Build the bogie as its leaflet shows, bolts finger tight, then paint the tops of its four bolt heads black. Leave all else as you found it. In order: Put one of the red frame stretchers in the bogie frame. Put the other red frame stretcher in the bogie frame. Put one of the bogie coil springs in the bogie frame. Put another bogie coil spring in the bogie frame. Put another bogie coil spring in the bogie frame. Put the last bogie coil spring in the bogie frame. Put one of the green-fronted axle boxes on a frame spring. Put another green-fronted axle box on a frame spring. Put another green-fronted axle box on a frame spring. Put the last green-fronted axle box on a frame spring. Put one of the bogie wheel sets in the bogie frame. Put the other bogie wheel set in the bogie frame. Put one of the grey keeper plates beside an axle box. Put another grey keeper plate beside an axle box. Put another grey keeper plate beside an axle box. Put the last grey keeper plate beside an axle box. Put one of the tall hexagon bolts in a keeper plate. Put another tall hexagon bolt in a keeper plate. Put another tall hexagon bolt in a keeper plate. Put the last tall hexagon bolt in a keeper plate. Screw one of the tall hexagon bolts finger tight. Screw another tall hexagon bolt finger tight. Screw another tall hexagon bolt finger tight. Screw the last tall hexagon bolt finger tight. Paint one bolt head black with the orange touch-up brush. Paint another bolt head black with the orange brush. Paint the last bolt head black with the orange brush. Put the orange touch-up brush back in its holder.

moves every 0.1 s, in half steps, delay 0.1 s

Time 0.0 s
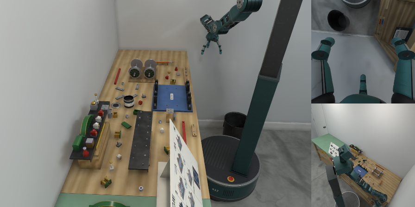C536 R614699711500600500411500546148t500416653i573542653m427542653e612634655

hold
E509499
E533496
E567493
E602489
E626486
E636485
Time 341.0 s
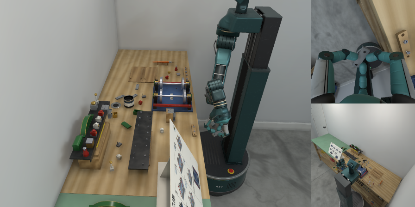C536 R577706476500600500458500591020t500478636i514508635m485508635e586693537

R500462502e500462502
R500452502e500456498
R500446500e498452496
R500448500e498452496
R500452500e500454498
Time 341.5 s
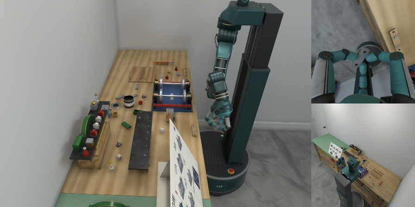C536 R577695476500600500458500591020t500478636i514508635m485508635e586685537

R500456500e500456500
R500454500t500506497i498498498e500456500
R500454500e500456500
R500458500e500458500
R500460500e500458502
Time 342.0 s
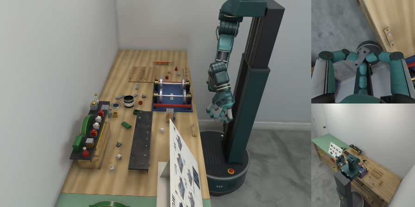C536 R577684476500600500458500591020t500478636i514508635m485508635e586673537

R500458502e500456502
R500454502e500454500
R500454500e500456500
R500454500e500456498
R500456500e500456498
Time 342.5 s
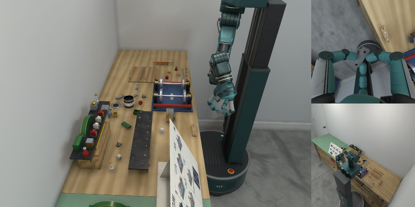C536 R577672476500600500458500591020t500478636i514508635m485508635e586660537

R500456500e500458500
R500460500e500458500
R500456500e500456500
R500458502e500456502
R500454500e500454500
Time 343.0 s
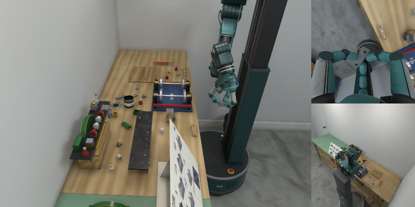C536 R577662476500600500458500591020t500478636i514508635m485508635e586651537

R500454500e500454500
R500452500e500454498
R502456502e500456500
R500456500e500458500
R500458500e500458500
